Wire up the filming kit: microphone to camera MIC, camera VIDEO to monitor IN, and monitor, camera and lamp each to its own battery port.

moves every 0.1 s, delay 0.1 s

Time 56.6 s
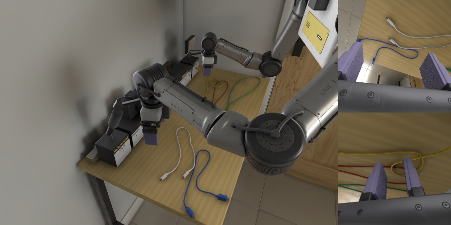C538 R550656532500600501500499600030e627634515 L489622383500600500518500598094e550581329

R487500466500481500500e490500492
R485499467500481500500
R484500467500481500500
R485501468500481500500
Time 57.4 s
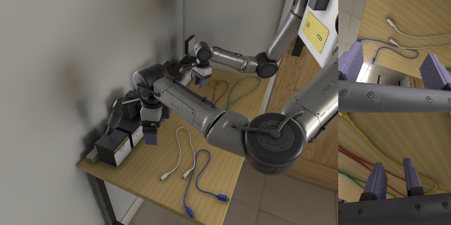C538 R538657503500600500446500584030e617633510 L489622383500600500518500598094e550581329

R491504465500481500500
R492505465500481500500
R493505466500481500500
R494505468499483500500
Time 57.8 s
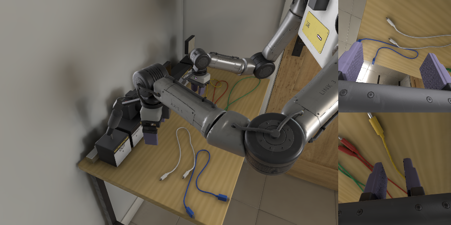C538 R534659488500600501424500565030e611631507 L489622383500600500518500598094e550581329

R495504474499487500500
R496503481500490500500
R498502489500494500500
hold
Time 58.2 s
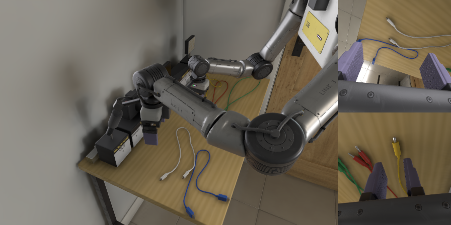C538 R532661477500600500412500548030e607630504 L489622383500600500518500598094e550581329

hold
hold
R500511506500500500495
R500522511
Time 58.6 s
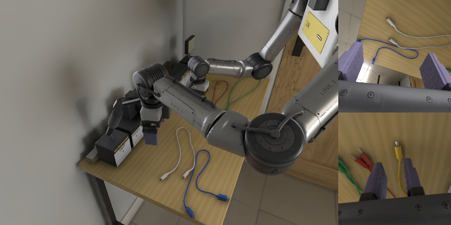C538 R531661476500600500411500546030e607630504 L489622383500600500518500598094e550581329

R501527512
R500524507
R499520503
R500516501
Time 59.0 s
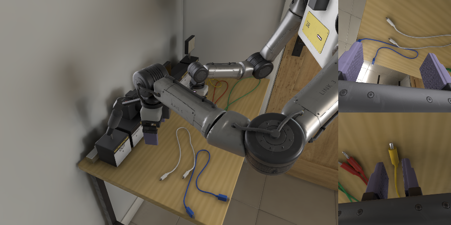C538 R531671480500600500411500546025e609631506 L489622383500600500518500598094e550581329

R500510500
hold
R500500500
hold
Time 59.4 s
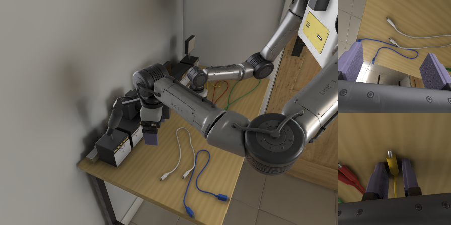C538 R531675480500600500411500546025e609631505 L489622383500600500518500598094e550581329

hold
hold
R500499500500500500475 L500500500500500500460
Re501501496 L500500500500500500460
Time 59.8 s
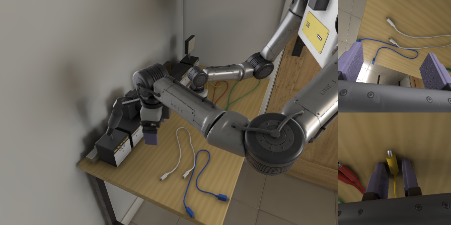C538 R531675480500600500411500546025e609631506 L489622383500600500518500598094e550581329

R500500500 L500500500500500500460
hold
L500500500500500500460
L500500500500500500460
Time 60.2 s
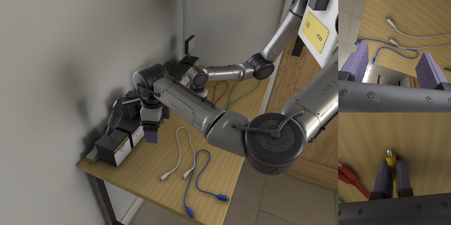C538 R531675480500600500411500546010e609631505 L489622383500600500518500598074e550581329

L500500500500500500460
hold
hold
hold
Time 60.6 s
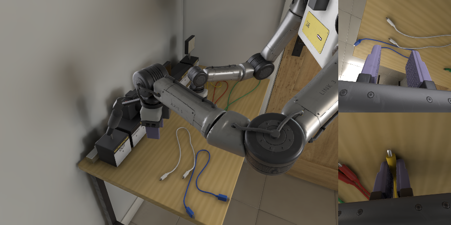C538 R531675480500600500411500546010e609631505 L489622383500600500518500598038e550581329

hold
hold
R500494500 L502502500500498500500
R500483500 L505508500500494500500
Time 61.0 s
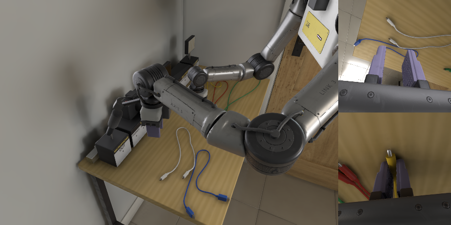C538 R531675480500600500411500546010e609631505 L489622383500600500517500598029e550581329

R500474503500502500500 L508514500500489500500
R501470508500506500500 L512519500500485500500
R502474514500511500500 L514523500500482500500
R504482519500516500500 L514524500500482500500
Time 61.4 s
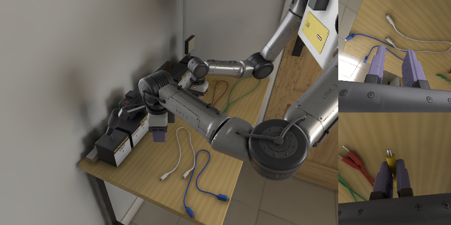C538 R532664482500600500414500552010e609631506 L493628383500600500500500600029e553584328

R505489522500519500500 L514524500500482500500
R504491523500520500500 L514524500500482500500
R504492522500519500500 L514524500500482500500
R505493522500519500500 L514523500500482500500
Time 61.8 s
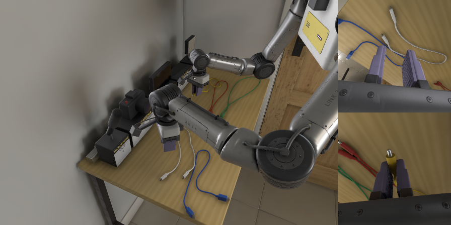C538 R534659492500600500432500573010e612632507 L499639383500600500473500596029e558590327

R507495522501519500500 L514523500500481500500
R508496521501519500500 L514524500500481500500
R508498520500519500500 L514524500500482500500
R508499520500519500500 L514524500500482500500
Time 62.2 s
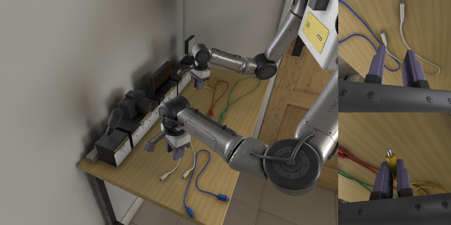C538 R537657501499600500455499589010e615633507 L505649383500600500447500585029e563596326

R509500520500519500500 L514522501500483500500
R509500521500519500500 L513521501500484500500
R508501521500519500500 L510517500500486500500
R506501521500520500500 L508513499500490500500e506504499
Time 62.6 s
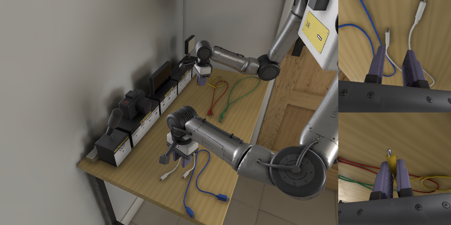C538 R541657510499600500482500598010e619634506 L511658383500600500428500569029e568601326

R504501522500520500500 L504508499500494500500
R502502523500519500500
R501503525500519500500 L500500501
R499503525500519500500
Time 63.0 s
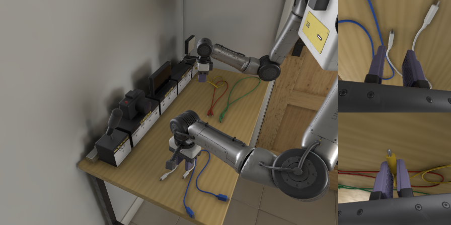C538 R543657519499600500511500599010e620634506 L512661382500600500423500564029e570602326

R498504525501519500500 L500500500
R497505526501519500500
R496507526500516500500
R494511526500511500500
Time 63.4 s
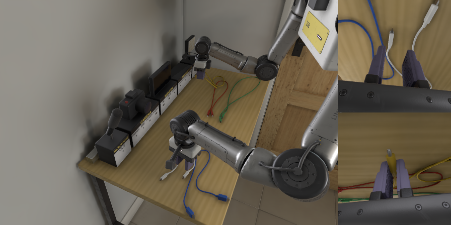C538 R542659530499600500538500592010e618634506 L512661383500600500423500564029e570602326

R494514524500507500500
R494514520
R495510513
hold
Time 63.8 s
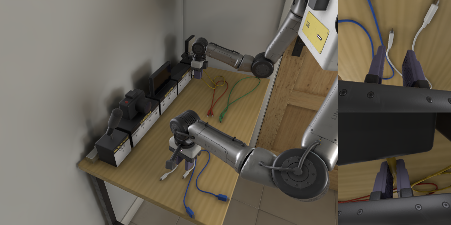C538 R539665539500600500546500589010e615632509 L512661383500600500423500564029e570602326

hold
hold
hold
R497500502 L497510492500499500491
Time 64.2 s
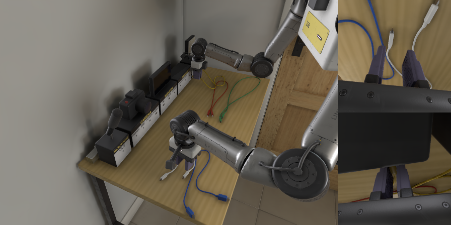C538 R539666540499600500546500589010e615632510 L512661383500600500423500564029e570602326

R494500503 L494519484
R494500503 L495524483
R495500503 L496524488
R496499503 L498522494
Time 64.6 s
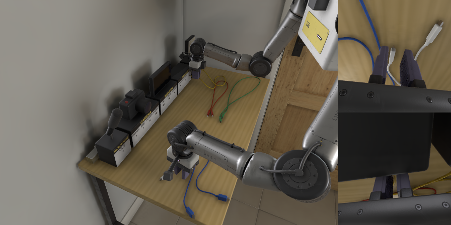C538 R537666541499600500546500589010e613631511 L510669377501600500422500563020e571603326

R495499503 L499517499
R494498503 L500510501
R492498504501500501500
R490497505501500502500
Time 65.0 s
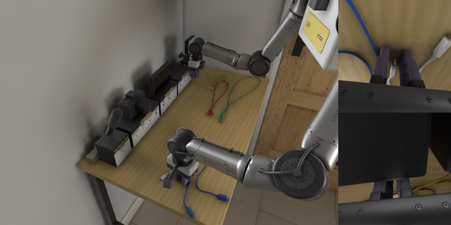C538 R536665542500600500546500589010e611630512 L510675376501600500423501563020e571605328

R489496505
R488494506501500503500
R487493506
R486493507
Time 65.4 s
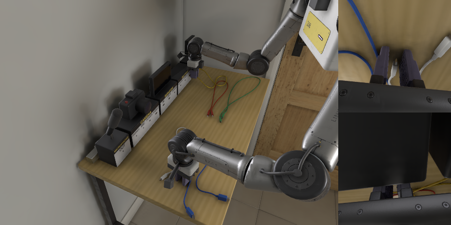C538 R535665542500600500546500589010e609630513 L511675376501600500423501563020e571605328

L496500501500500501500
hold
hold
R491496504502500503500
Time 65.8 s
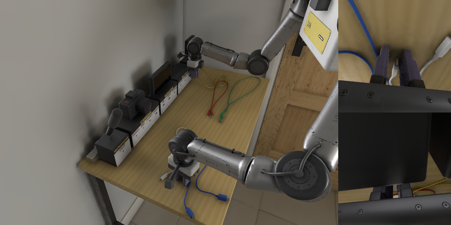C538 R535665542500600499546500589010e609629513 L511675376500600500422500563020e571605328

R496498502501500502500
R499499501
R501500500
R501500499 L499499501
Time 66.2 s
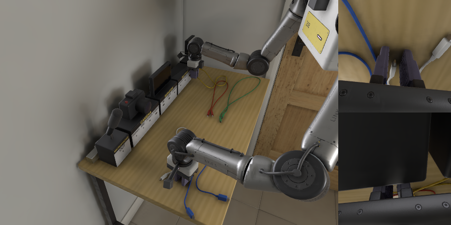C538 R535665542500600500546500589010e610630512 L510675376500600500422500563020e572605328

hold
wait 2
R501500499500499500516 L501500500500500500479
hold
hold
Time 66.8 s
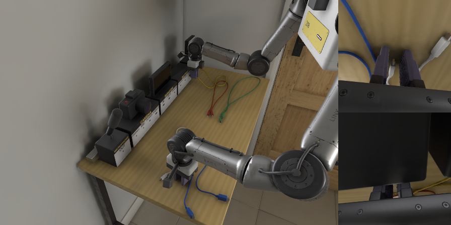C538 R535665542499600500546500589010e611630512 L510675376500600500422500563020e572605328

hold
hold
hold
hold
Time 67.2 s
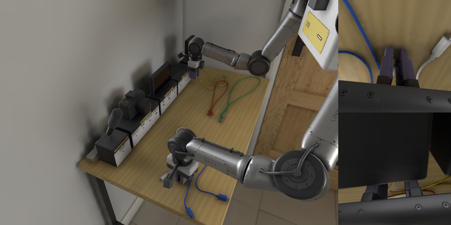C538 R535666542499600500545500589026e611630512 L510675376500600500422500563007e572605328

hold
R502494499e499500496 L500494500
R505482498 L500482500
R508476493499499500500 L501474508502501501500
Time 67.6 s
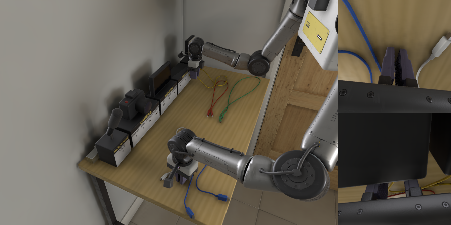C538 R535665542499600500545500589026e611630511 L510674376500600500422500563006e572605327

R512478486497498502500 L504474524506504501500
R515484479495495504500 L507479541511507502500
R516492474493493505500 L509485552514509504500e498506508
R514497472493493505500 L511490557515509505500e499510512
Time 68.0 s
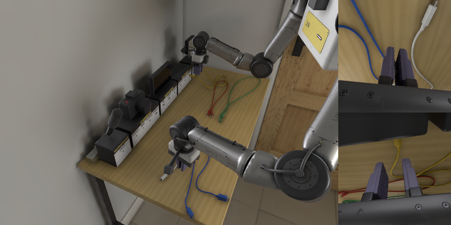C538 R540656536496600496542505591026e615632508 L512664385498600508426493567006e571604326

R511498473493493506500 L511492559515510506500e500513516
R508498474493492507500 L511494559515510507500e502515519
R505498476493492507500 L511496559515509507500e502516520
R502498477493492507500 L511497559515509507500
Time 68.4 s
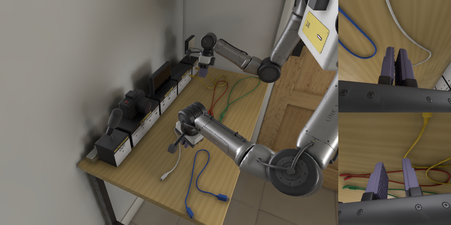C538 R545654525487598486531518594026e622635502 L516660410493595530438472573006e571609333

R499498479493493507500 L511497559515509508500
R497498481493493507500 L510497559515509509500
R496498481493493507500 L511498559515509509500
R495497481494493508500 L511498558515508510500
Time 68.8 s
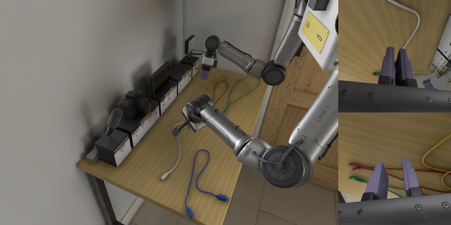C538 R544653515479594474517530594026e625636497 L522659435488585552452450572006e573616344

R495497480494493508500 L511498558515507510500
R497498480494493508500 L511497558514507511500e504512532
R498497480494493509500 L511497557514507511500e503510533
R499497479494493509500 L511497556513507511500e503509534
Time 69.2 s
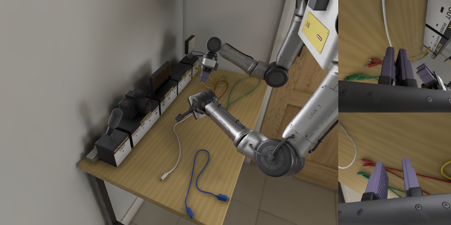C538 R543652507472589464504539592026e627636493 L527658460484570570469429563006e575623357

R501497478495494509500 L511497553513506511500e504508534
R502498478495494509500 L508497545511504509500e503506529
R503499477495494509500 L506498533508503507500e501503522
R502504477495495508500 L504499519505502505500e500501513
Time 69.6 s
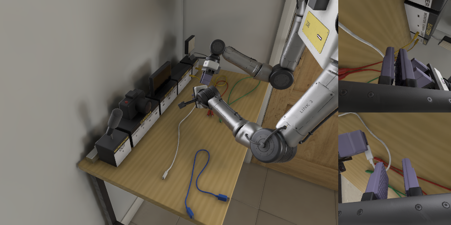C538 R543651498464581454489545589026e631636488 L532656482482552583485415550006e577626371

R500512480497497505500
R499516484499498502500 L500500501
R498516488
R498512493
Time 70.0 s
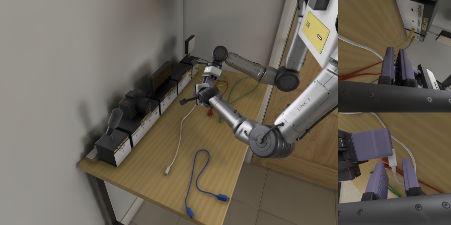C538 R543655490461576449481548586026e635636484 L533656487481548586490412547006e577626375

hold
hold
hold
R500500500500500500474
hold
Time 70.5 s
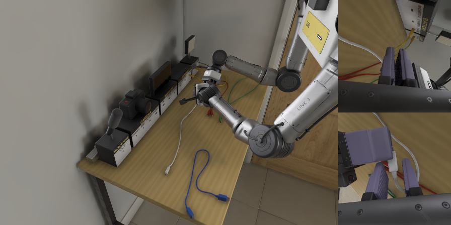C538 R542658488461576449481548586026e636636483 L532656488481548586490412547006e577626375

hold
hold
hold
hold
